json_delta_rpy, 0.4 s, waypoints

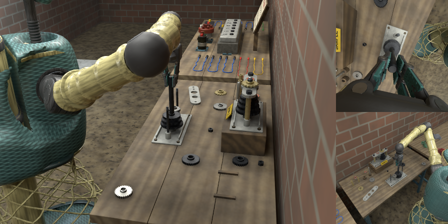R 483 -286 233, -1 1 -100, -72 69 1, 18. Base. Camera -232 -1479 784, 45 77 -44, 86 -51 -3

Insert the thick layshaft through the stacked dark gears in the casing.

{"arm": {"position": {"x": 0.1, "y": -0.9, "z": -10.2}, "rotation": {"roll": 0.3, "pitch": 0.6, "yaw": 0.0}, "grip": 0.00}, "base": {"forward": 0.2, "left": 0.0, "turn_left": 0.0}}
